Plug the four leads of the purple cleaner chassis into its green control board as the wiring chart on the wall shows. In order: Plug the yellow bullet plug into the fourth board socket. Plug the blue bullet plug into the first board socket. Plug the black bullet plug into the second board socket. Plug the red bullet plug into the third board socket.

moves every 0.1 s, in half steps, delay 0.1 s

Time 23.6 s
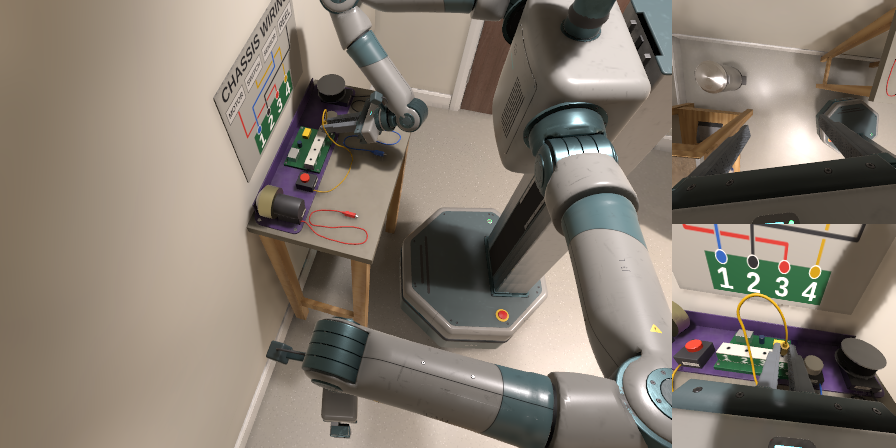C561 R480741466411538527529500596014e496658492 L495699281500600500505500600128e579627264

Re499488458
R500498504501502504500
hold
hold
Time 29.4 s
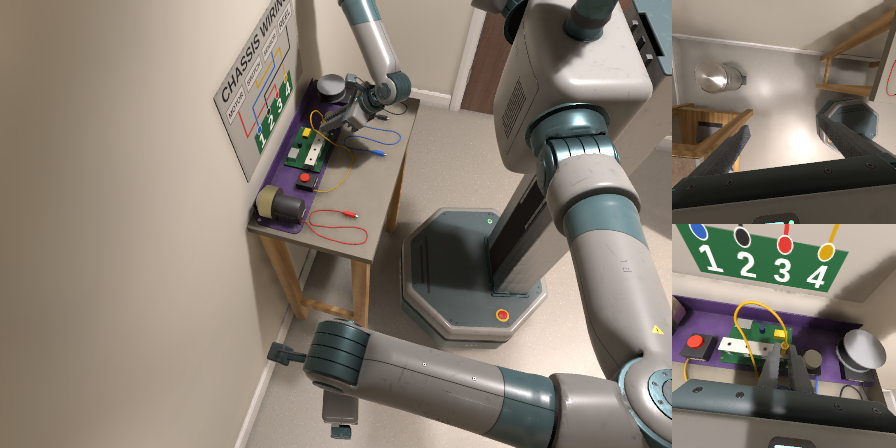C561 R480742466433571521530499595014e502645518 L495699281500600500505500600128e578627264

hold
hold
R504498500499500498500
R504496500
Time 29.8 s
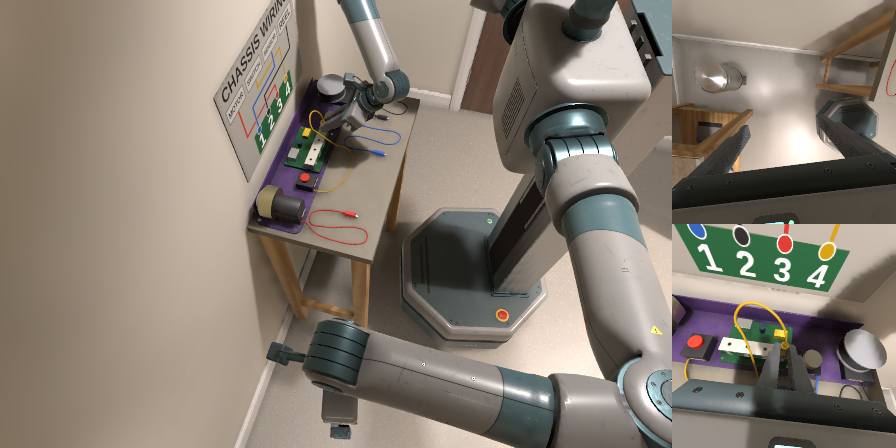C561 R480742466434572521530500595014e502644518 L495699281500600500505500600128e579628264

hold
hold
hold
hold
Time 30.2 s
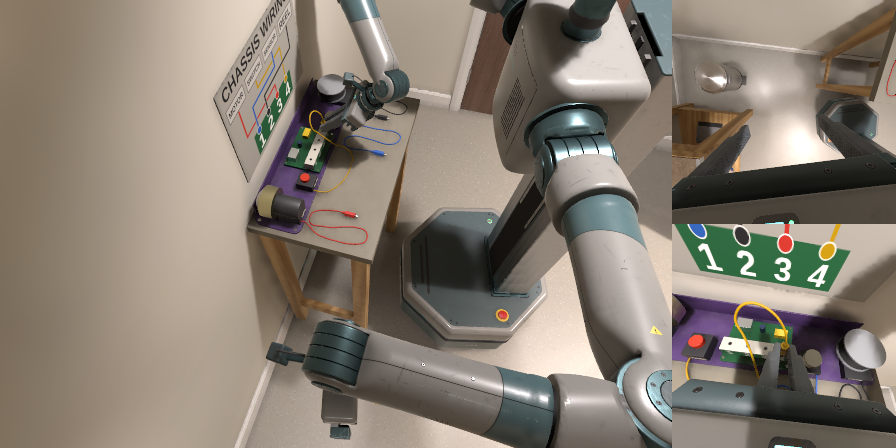C561 R480741466434573521530500595014e502644518 L495699281500600500505500600128e579628264

R499492503502500506500
R497488503502500510500
R497490503502500512500
R497494503502500510500
hold
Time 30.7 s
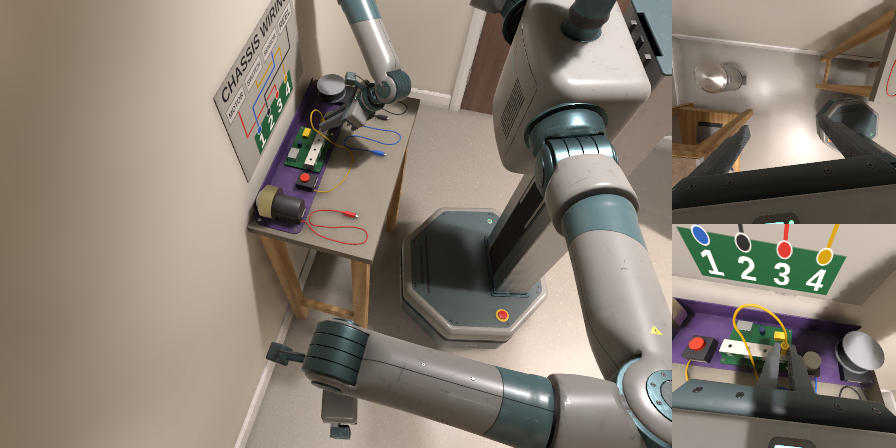C561 R479740466431569522530500595014e502645517 L495699281500600500505500600128e579628264

R501498502501500504500
hold
hold
hold
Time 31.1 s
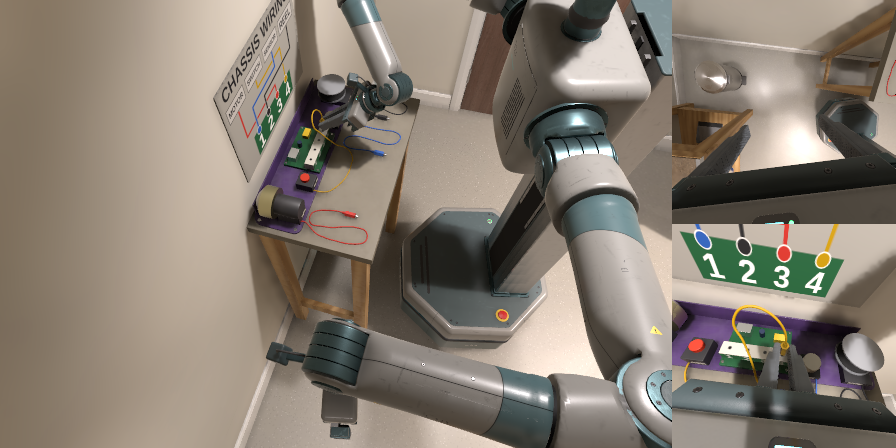C561 R479740466429567522530500595014e501645516 L495699281500600500505500600128e579628264

R501502502
R501506502
R501510502
R503512501
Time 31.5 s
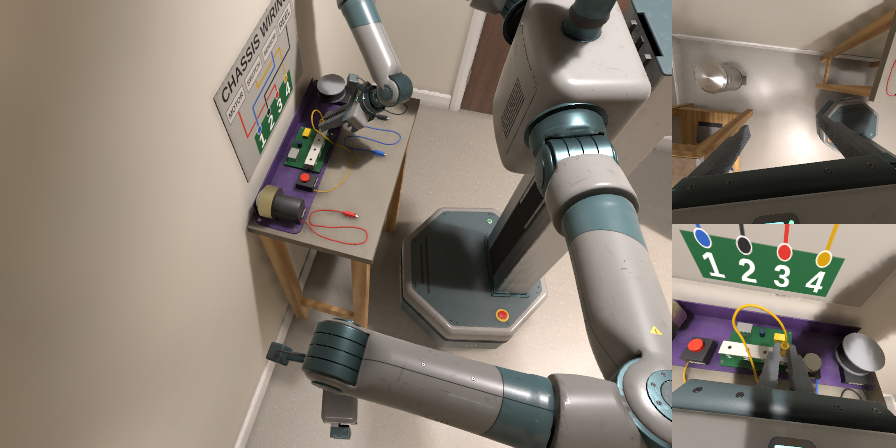C561 R479741466429567522530500595014e501646516 L495699281500600500505500600128e579628264

R503512501
R503512501
R503514501
R503518501
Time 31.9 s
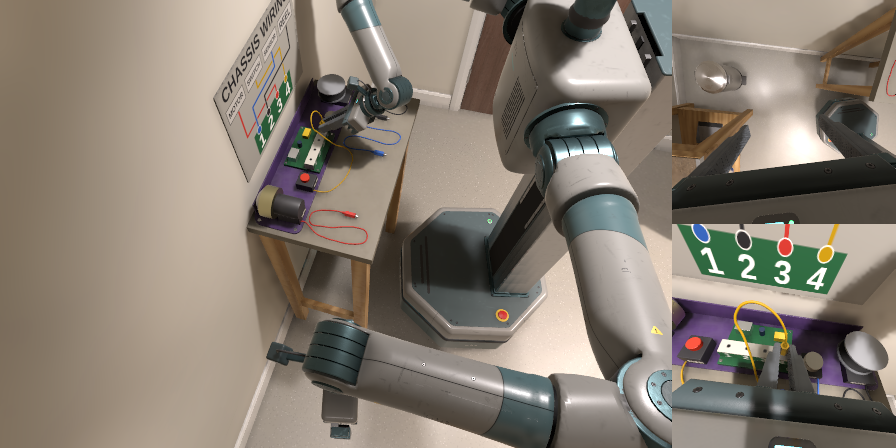C561 R479742466429567523530500595014e501648515 L495699281500600500505500600128e579628264

R503520501
R503522501
R503526501
R501500502500500500500
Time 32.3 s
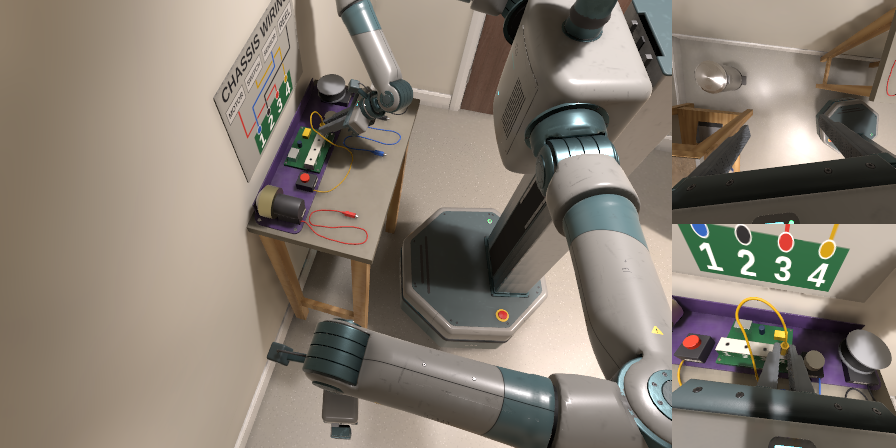C561 R479744466428566523530500595014e501650514 L495699281500600500505500600128e578627264

R503500501499500498500
R501500502499500496500
hold
R503500501
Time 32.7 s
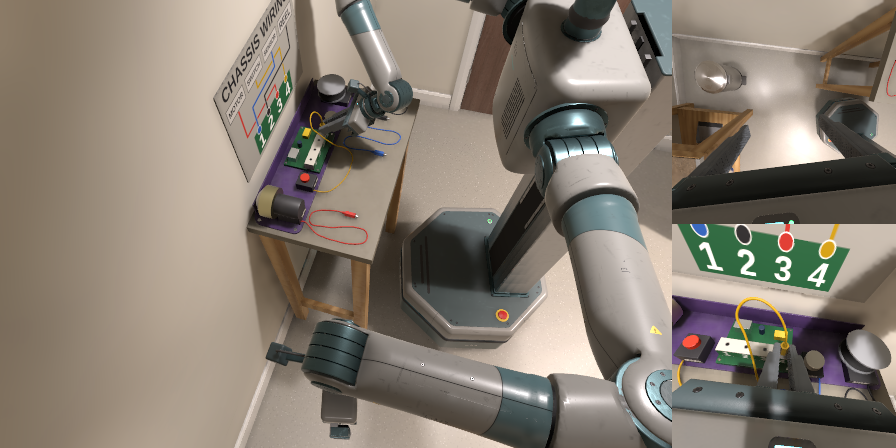C561 R479744466429567523530499595014e501649515 L495699281500600500505500600128e579628264

hold
hold
R503498501497500499500
R503496501
hold
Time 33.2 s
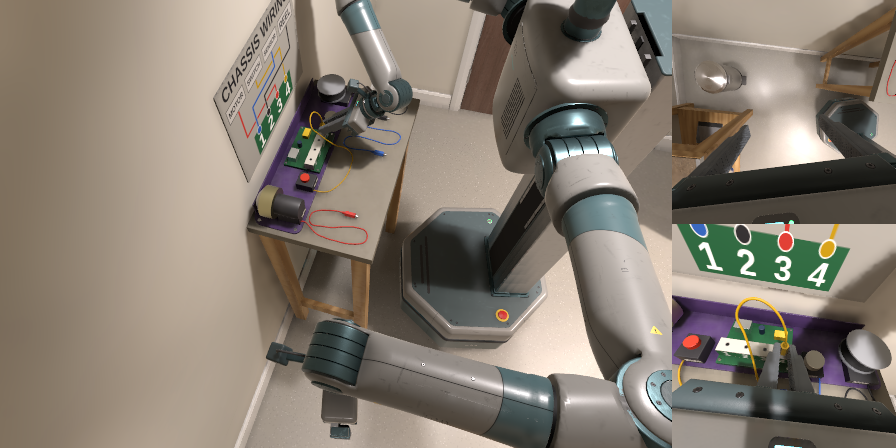C561 R479744466429567522530500595014e501649515 L495699281500600500505500600128e579628264

R503494501499500498500
hold
hold
hold
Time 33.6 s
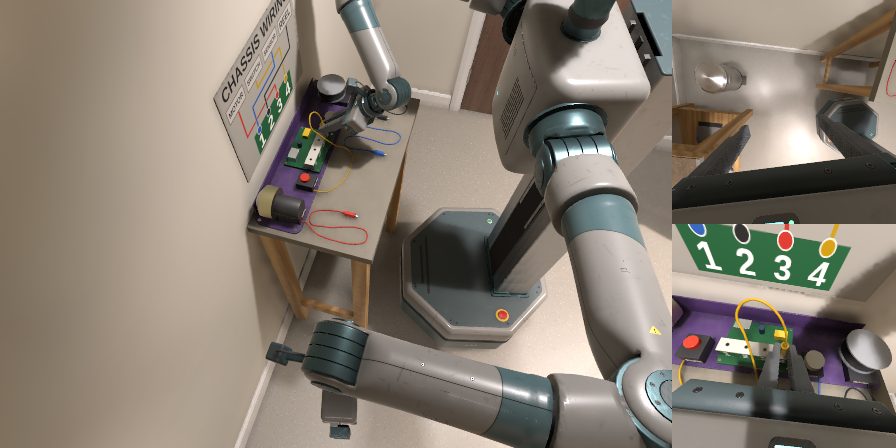C561 R479744466430568522530500595014e501649516 L495699281500600500505500600128e579628264

R503498501500500500500
hold
hold
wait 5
R503498501500500500510
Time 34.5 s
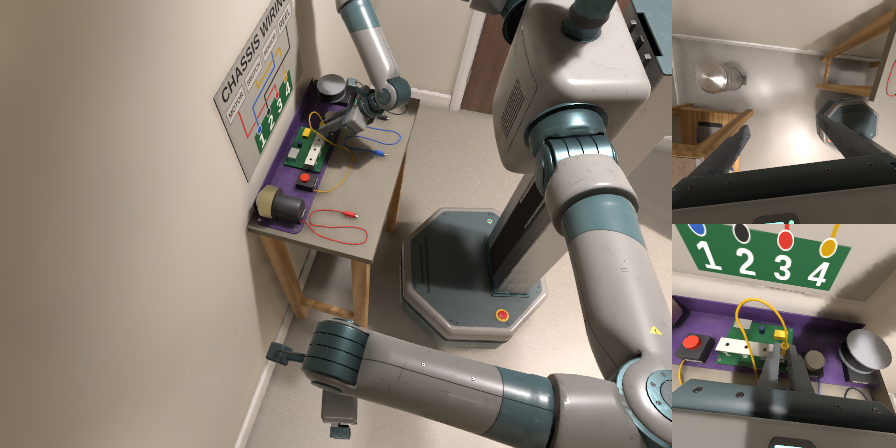C561 R479744466430568522530500595014e501648516 L495699281500600500505500600128e579628264

hold
hold
R513490500499500498500
R526478495497500493500
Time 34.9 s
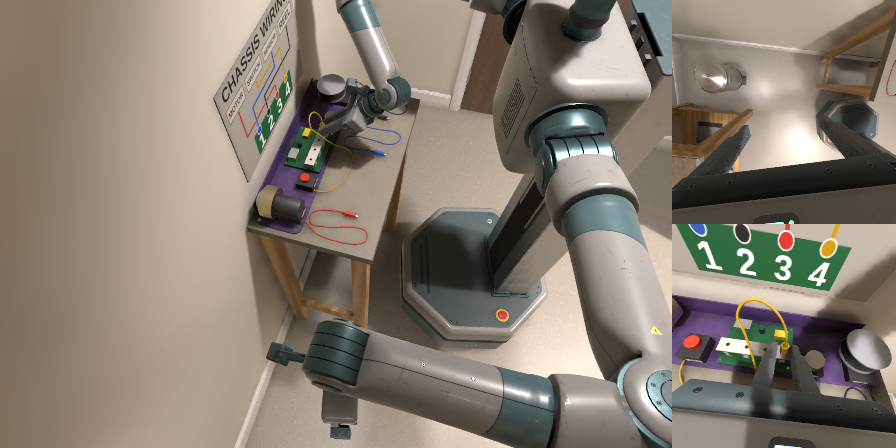C561 R479744466431568522530500595024e501648516 L495699281500600500505500600128e579628264

R541468491493500481500
R550464485489500470520
R556466483488500462500
R559470482486500458500
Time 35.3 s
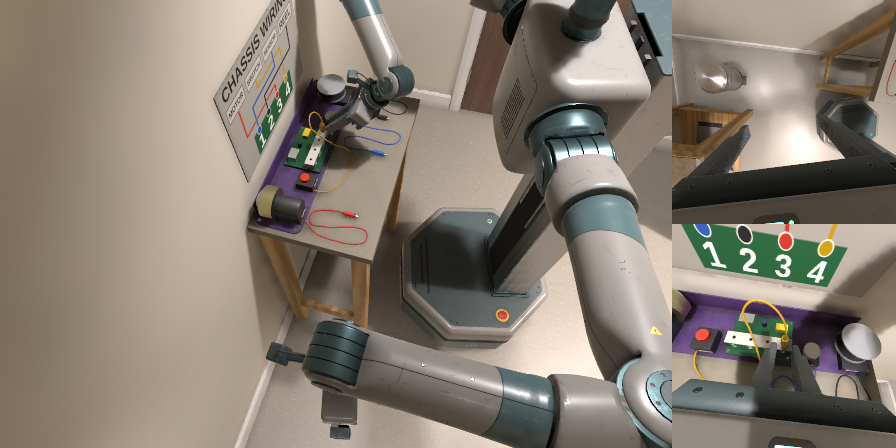C561 R487738464441579519530500595044e504641520 L495699281500600500505500600128e579628264

R561476479486500456500
R559480480485500454500
R558484478485500454500
R558488478485500454500e520478531
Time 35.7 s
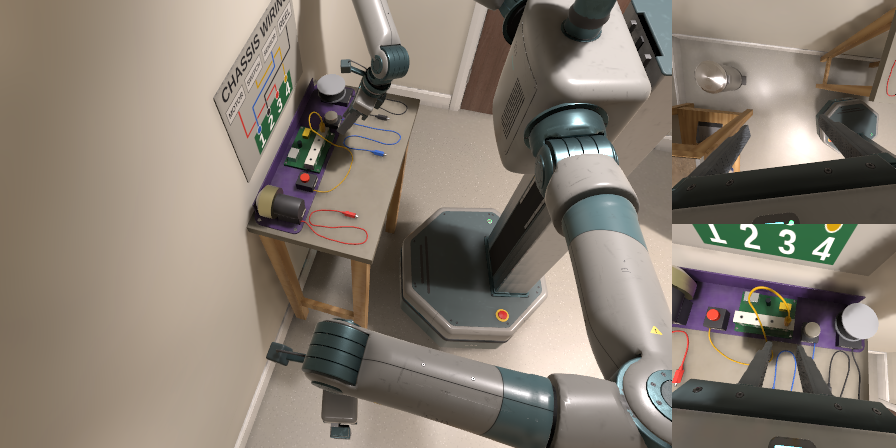C561 R497735460464593512530500595044e508634527 L495699281500600500505500600128e579628264

R558492478486498456500
R554496480486498456500
R553502482486500456500
R551506483485500454500
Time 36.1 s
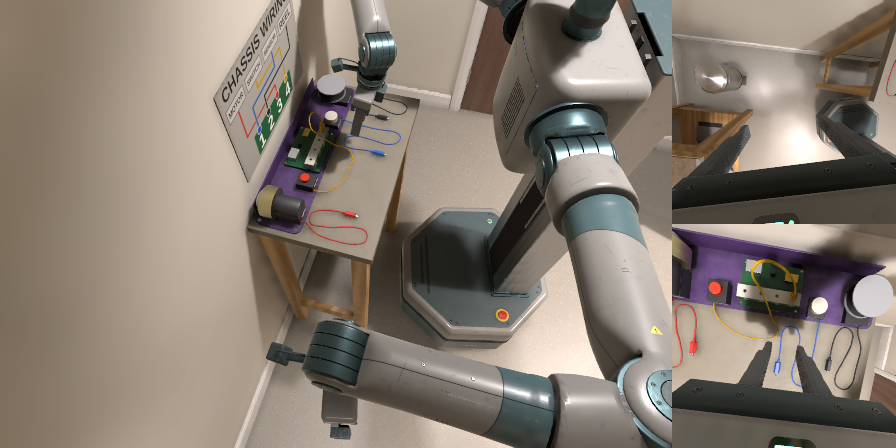C561 R506734456489599504529500596044e511633532 L495699281500600500505500600128e579628264

R549512484486500456500
R545516483486500456500
R541520484486500456500
R537524486486500456500e496560512
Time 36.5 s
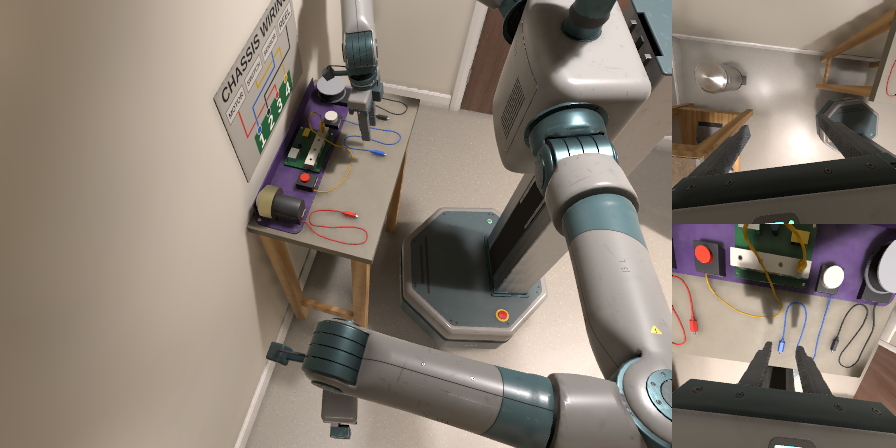C561 R514736453516599495529500596044e511640536 L495699281500600500505500600128e579628264

R534530487486500456500e495566508
R528536489486498456500e493572505
R521538494486498458500
R516538496488500464500
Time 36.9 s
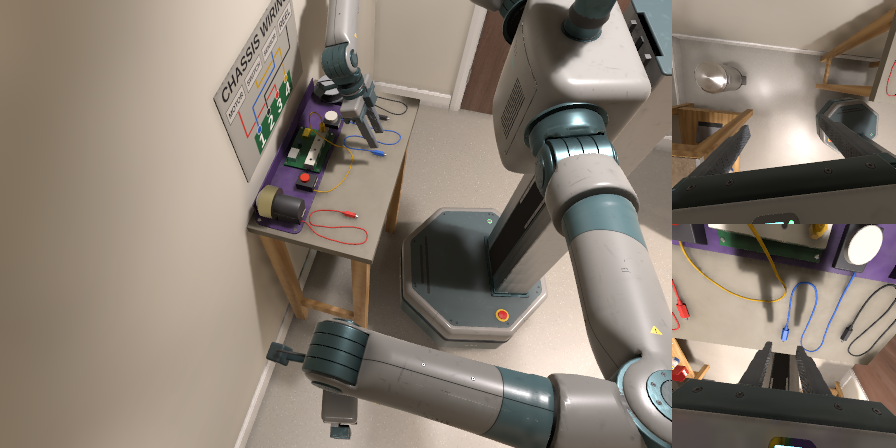C561 R518742451541590488529500596044e510652537 L495699281500600500505500600128e579628264

R511532500491500471500
R508524499493500481500
R504514500496500489500
hold
